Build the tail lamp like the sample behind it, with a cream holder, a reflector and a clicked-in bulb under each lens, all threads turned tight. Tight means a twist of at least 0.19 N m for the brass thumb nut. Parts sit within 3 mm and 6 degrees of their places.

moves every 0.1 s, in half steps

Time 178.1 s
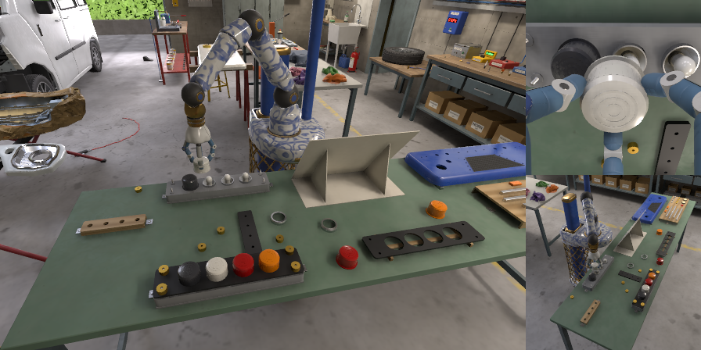C535 R448639473500600500595500469051t500467646i530517646m472516646e491532524

B505517500
B502508500
hold
hold
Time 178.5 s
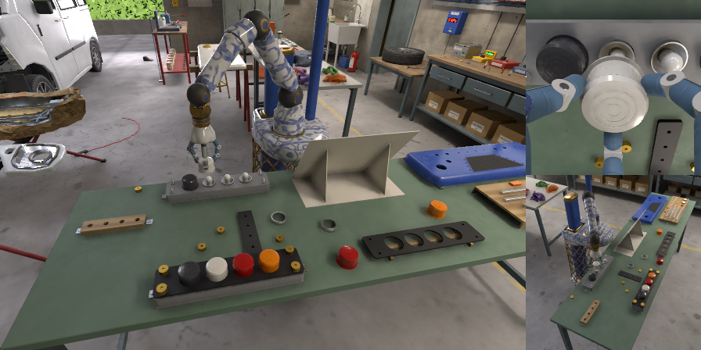C535 R451639473500600500595500469051t500467646i530517646m472516646e496532524

hold
hold
R503514503
R504530507
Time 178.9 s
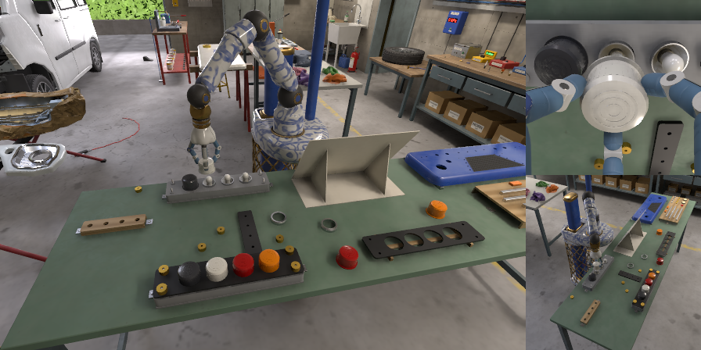C535 R451641473500600500595500469051t500467646i530517646m472516646e496532524

R504542507
R503544506
R501546501
R500544500
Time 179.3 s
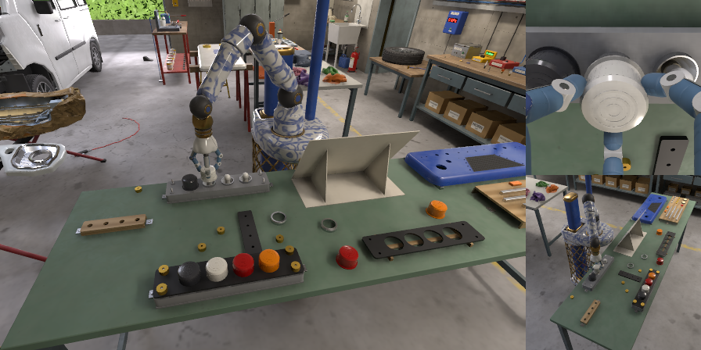C535 R452651474500600500595500469051t500467646i530517646m472516646e493535521

R500534500
R500524500
R500520500
R500516500
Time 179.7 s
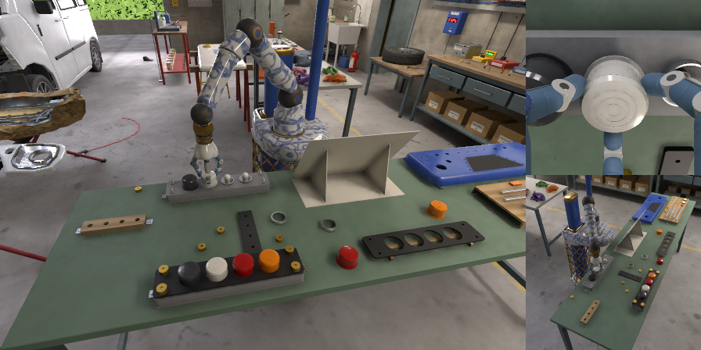C535 R452656474500600500595500468051t500467646i530517646m472516646e490537519

R500510500
hold
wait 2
Rt500506498i493497498m507496498
Rt500501500i499500500m501500500
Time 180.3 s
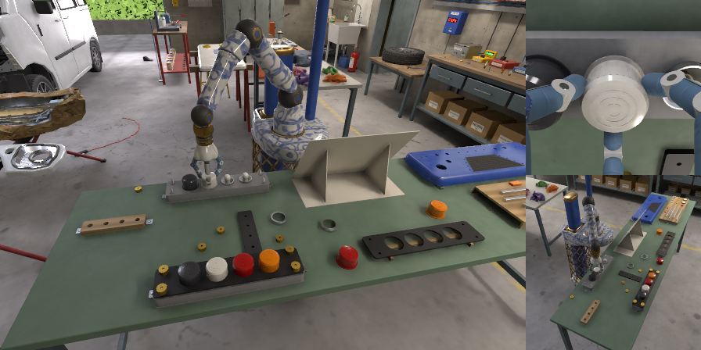C535 R452657474500600500595500468052t500466646i531517646m471516647e490538519

Rt500499500i501500500m499500500
Rt500498500i501500500m499501500
Rt500498500i502501500m498501500
Rt500497500i502501500m498501500
Rt500495500i504503500m495503500
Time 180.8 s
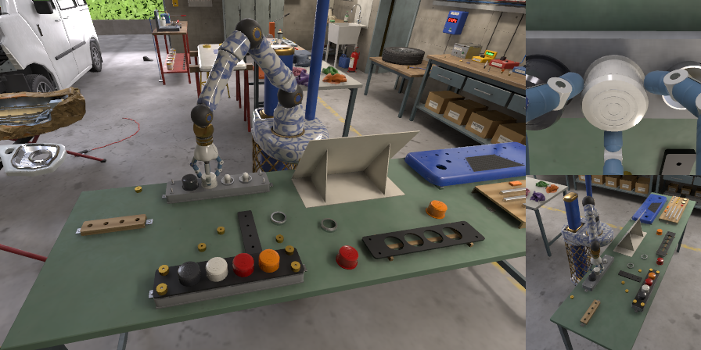C535 R452657474500600500595500468058t500463647i533519647m468518647e490538519

Ri503502500
hold
hold
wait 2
R500482500
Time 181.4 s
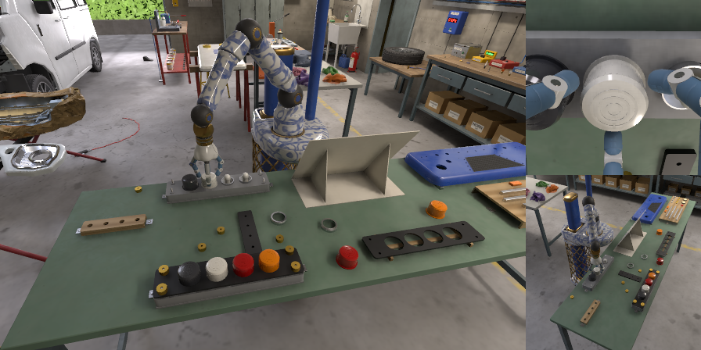C535 R452657474500600500595500468065t500459647i536520647m465520647e490538519

R504462499
R517442489
R533436476t500497500i502502500m498502500
R557454458m497502500
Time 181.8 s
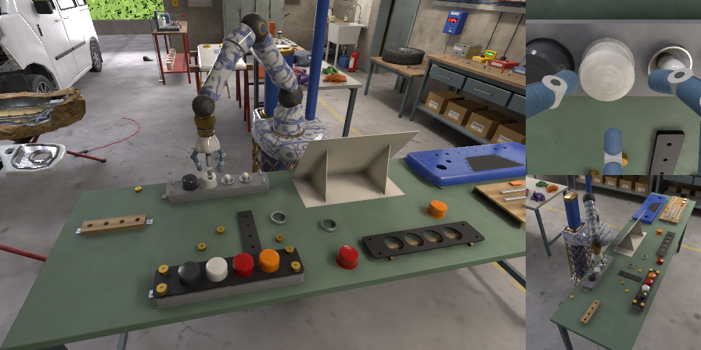C535 R455646471500600500595500469066t500459647i536521647m464521647e496533521

R580480444499500499500
R588496436
R591500436t500499500i501500500
R591502436499500499500
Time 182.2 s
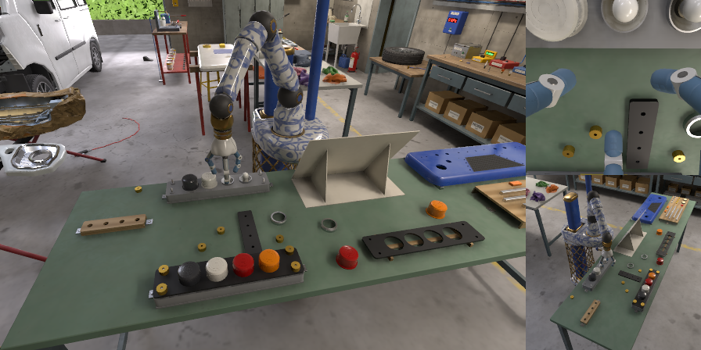C535 R473644459500600499595500469071t500456647i537522646m462522647e503532517

R591500436
R590500434
R588500436497500500500
R590500437
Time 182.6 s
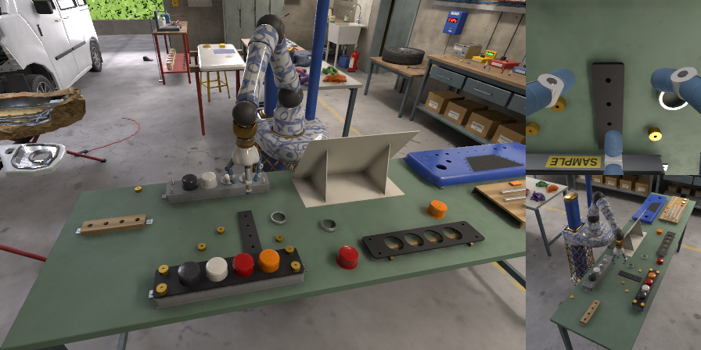C535 R492644445500600499595500468071t500456647i538522646m462522647e509533509

R591500436
R590500434499500499500
R590500437497500497500
R590498437
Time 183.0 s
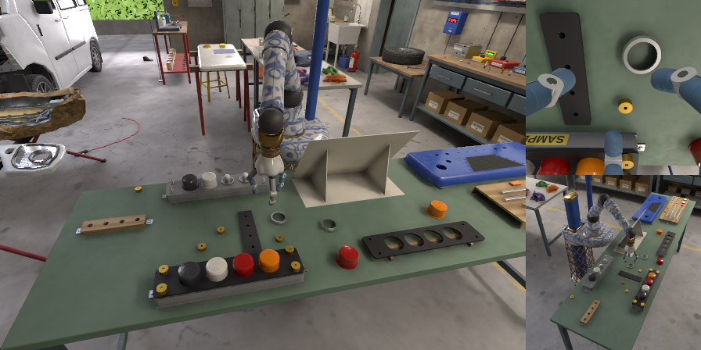C535 R511644431500600498595499468071t500456647i538522646m462522647e516537501

R590498437497500500500
R590500434
R591500436497500500500
R590500437
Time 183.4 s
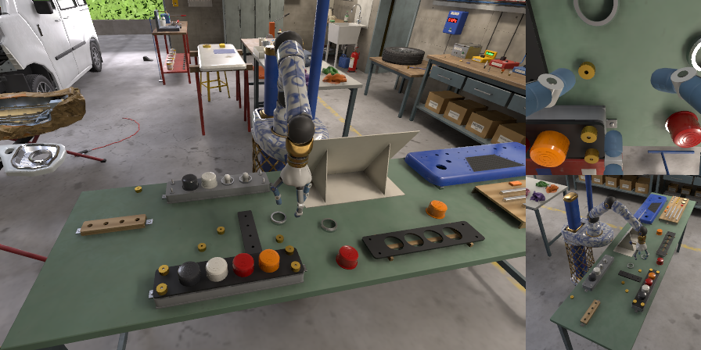C535 R530644417500600497595499468071t500456647i538522646m462522647e524544491

R590500437
R591500436496500499500
R590500437
R590500437
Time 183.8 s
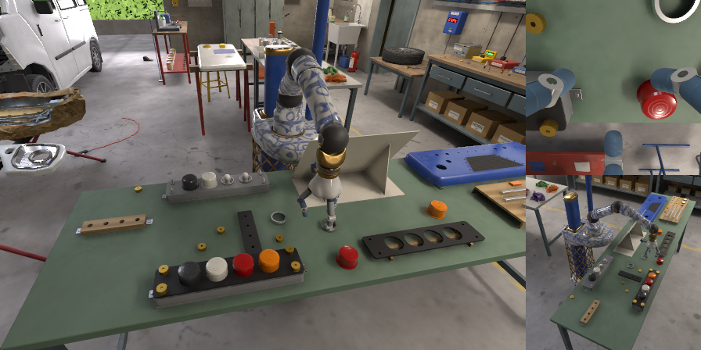C535 R549644404501600496595498468071t500456647i538522646m462522647e534555482

R590502437
R582516441
R570530451496498499500
R543540469
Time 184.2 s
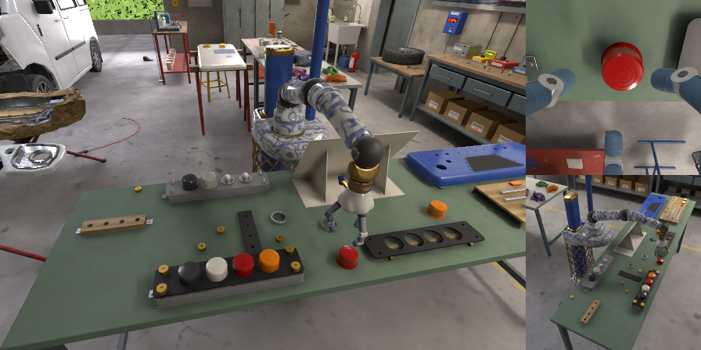C535 R566647392501600496595498469071t500456647i538522646m462522647e546576473

R517536486
R503522494
hold
hold
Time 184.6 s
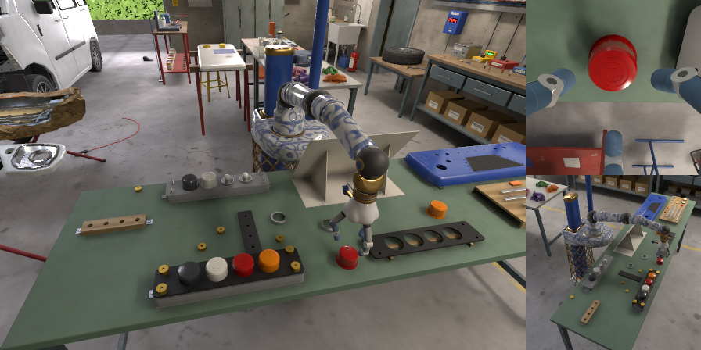C535 R569653390501600495595497469071t500456647i538522646m462522647e548582472

hold
hold
hold
R499512501
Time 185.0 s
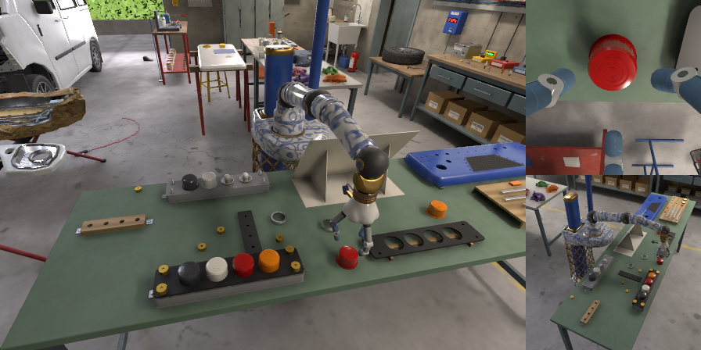C535 R569653390501600495595497469071t500456647i538522646m462522647e548582472

R499526501501500501500
R496538501503500500500
R499546501503500500500
R499542501
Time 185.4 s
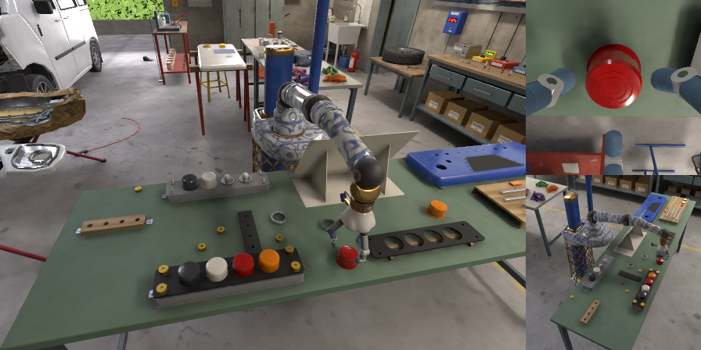C535 R568661390501600496595498469071t500456647i538522646m462522647e548586471

R499538501
R499532501
R500526500
R500514500
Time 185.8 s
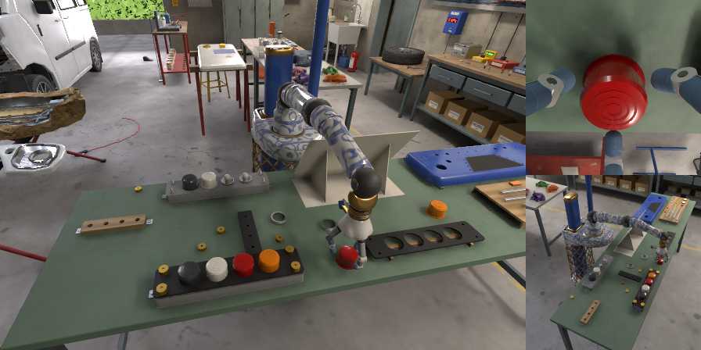C535 R568667390501600497595498469071t500456647i538522646m462522647e548589470

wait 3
R500500500
Rt500505500i496498500m505497500
hold
Rt500505500i496498500
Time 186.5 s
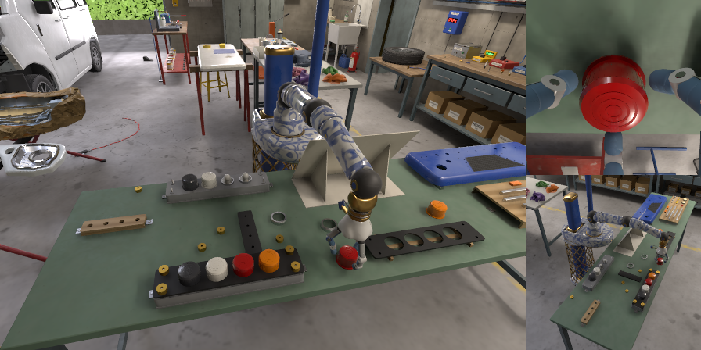C535 R568668390501600496595498469065t500460647i536520647m465520647e548590470

Rt500505500i496498500m505497500
Rt500505500i496498500m505497500
Rt500505500i496498500m505497500
Rt500505500i496498500m505497500
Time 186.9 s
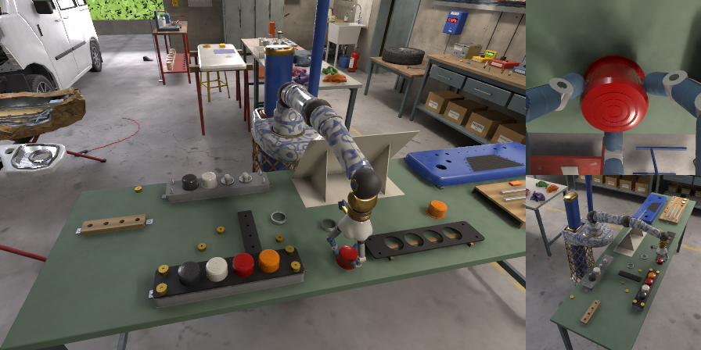C535 R568668390501600496595498469054t500465647i531518647m470517647e548589470

Rt500501500i499499500m502499500
Rt500504498i494496498m507496497
Rt500509497i488493496m512493495
Rt500512496i485492495m514491494
hold
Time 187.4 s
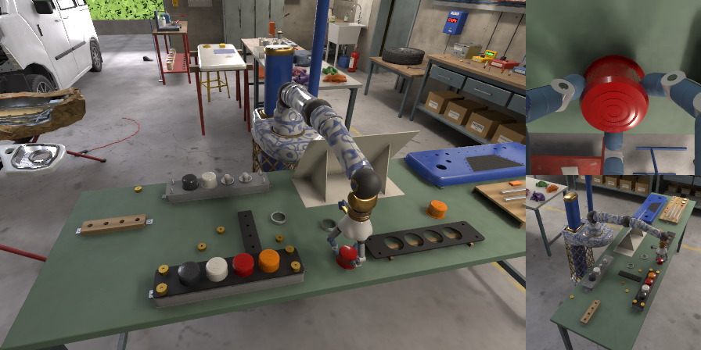C535 R568668390501600496595498469051t500466646i530517646m472516646e548590470

Rt500511497m513492496
hold
hold
R500484500
R500464500
